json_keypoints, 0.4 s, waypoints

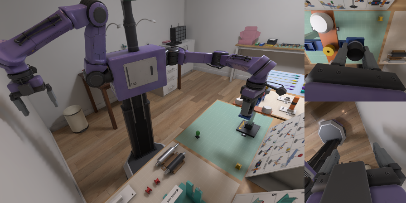R 204 -487 397, 0 0 -100, 0 -100 0, 94. L 565 325 246, 0 1 -100, 8 -100 -1, 41. Base. Camera 850 -295 682, -77 36 -53, 48 87 -10
{"right": {"points": [204.4, -487.0, 517.2, 204.4, -430.0, 397.2, 204.4, -544.0, 397.2]}, "left": {"points": [565.2, 324.3, 366.5, 567.2, 294.9, 246.2, 562.4, 355.4, 246.7]}, "base": [0.0, 0.0, 0.000]}

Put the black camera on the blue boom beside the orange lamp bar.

{"right": {"points": [204.4, -486.9, 517.2, 204.4, -429.8, 397.2, 204.3, -543.8, 397.2]}, "left": {"points": [564.5, 325.3, 364.0, 566.8, 299.8, 244.0, 562.6, 350.5, 244.0]}, "base": [-0.1, 0.0, 0.001]}
